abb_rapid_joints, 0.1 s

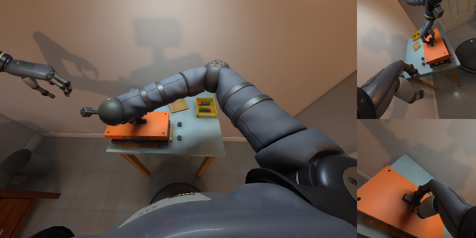R joints 86 0 -96 101 51 -102 115, 462 91 116, 1 0 -100, 96 -26 1, 13, tips 15 32 124, 23 59 125, 6 60 125, -10 43 56, -22 42 50. L joints 85 53 -68 62 115 -95 -73, 578 359 233, 1 0 -100, -8 100 0, 38, tips 15 -21 124, 23 -73 126, 6 -73 125, -10 -40 66, -21 -39 60. Torso joints 703. Base. Head -14 55. Camera 121 -17 563, 56 -14 -82, -24 -97 0
T_ROB_R: MoveAbsJ [86.0,-0.5,-95.7,100.8,51.4,-101.9,114.9], vmax, fine, tool0;
T_ROB_R: g_MoveTo 12.6;
T_ROB_R: Set_thumb [14.9,31.9,124.3];
T_ROB_R: Set_index [23.4,59.4,125.3];
T_ROB_R: Set_middle [6.2,59.5,125.3];
T_ROB_R: Set_ring [-9.9,42.9,55.8];
T_ROB_R: Set_little [-21.9,41.7,50.4];
T_ROB_L: MoveAbsJ [85.3,53.2,-67.8,61.5,115.0,-95.2,-72.9], vmax, fine, tool0;
T_ROB_L: g_MoveTo 37.7;
T_ROB_L: Set_thumb [15.2,-20.5,124.0];
T_ROB_L: Set_index [23.4,-73.2,125.5];
T_ROB_L: Set_middle [6.3,-73.2,125.2];
T_ROB_L: Set_ring [-9.7,-40.0,65.8];
T_ROB_L: Set_little [-20.9,-39.3,59.5];
Set_torso [702.9];
Set_base [0.0,0.0,0.0];
Set_head [-13.9,54.9];

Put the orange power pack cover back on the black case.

T_ROB_R: MoveAbsJ [84.8,-0.6,-96.7,100.4,50.3,-101.2,115.2], vmax, fine, tool0;
T_ROB_R: g_MoveTo 0.0;
T_ROB_R: Set_thumb [17.1,54.4,116.4];
T_ROB_R: Set_index [21.8,48.7,121.5];
T_ROB_R: Set_middle [5.3,49.0,120.7];
T_ROB_R: Set_ring [-10.0,43.1,55.7];
T_ROB_R: Set_little [-21.3,41.3,50.7];
T_ROB_L: MoveAbsJ [85.2,53.3,-67.7,61.7,115.0,-95.1,-72.8], vmax, fine, tool0;
T_ROB_L: g_MoveTo 38.1;
T_ROB_L: Set_thumb [15.3,-20.3,124.0];
T_ROB_L: Set_index [23.2,-73.0,125.5];
T_ROB_L: Set_ring [-9.8,-40.2,65.7];
T_ROB_L: Set_little [-21.4,-39.3,58.9];
